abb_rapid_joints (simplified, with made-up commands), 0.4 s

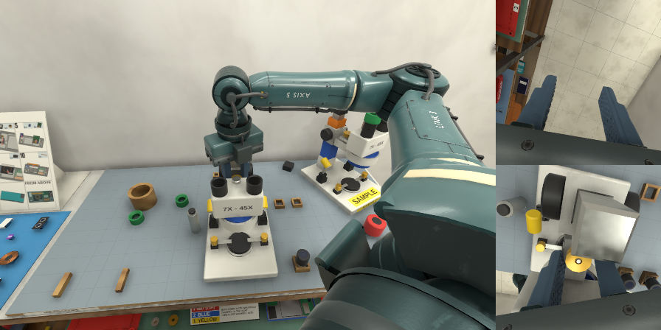R joints 104 67 -98 118 -85 92 -117, 395 -292 999, 2 -3 -100, -21 -98 2, 30. L joints 122 70 -117 130 -80 85 117, 343 272 996, 1 0 -100, -87 50 -1, 47. Torso joints 390. Base. Head -42 38. Camera 94 -58 1331, 59 -53 -61, -67 -75 0
T_ROB_R: MoveAbsJ [104.0,66.9,-98.0,118.2,-85.0,92.2,-116.6], v10, fine, tool0;
T_ROB_R: g_MoveTo 30.4;
T_ROB_L: MoveAbsJ [121.7,69.6,-116.7,129.6,-80.2,85.3,117.4], v10, fine, tool0;
T_ROB_L: g_MoveTo 46.8;
Set_torso [389.5];
Set_base [0.0,0.0,0.0];
Set_head [-41.8,37.5];

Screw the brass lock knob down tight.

T_ROB_R: MoveAbsJ [103.9,66.8,-98.0,118.1,-85.0,92.3,-114.7], v10, fine, tool0;
T_ROB_R: g_MoveTo 17.4;
